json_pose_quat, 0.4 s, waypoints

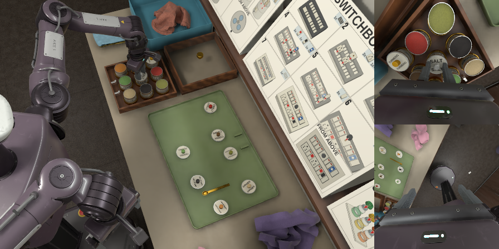R 334 -80 491, 0 0 -100, -48 -88 0, 110. L 205 658 68, 0 0 -100, -30 -95 0, 30. Base. Camera 503 -262 1327, -5 48 -87, 99 12 1
{"right": {"position": [0.334, -0.080, 0.491], "rotation": [0.001, 0.969, -0.247, 0.000], "gripper": 0.110}, "left": {"position": [0.205, 0.658, 0.068], "rotation": [0.002, -0.988, 0.152, -0.001], "gripper": 0.030}, "base": [0.000, 0.000, 0.000]}

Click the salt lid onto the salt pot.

{"left": {"position": [0.231, 0.649, 0.077], "rotation": [-0.001, -0.988, 0.152, -0.010]}}
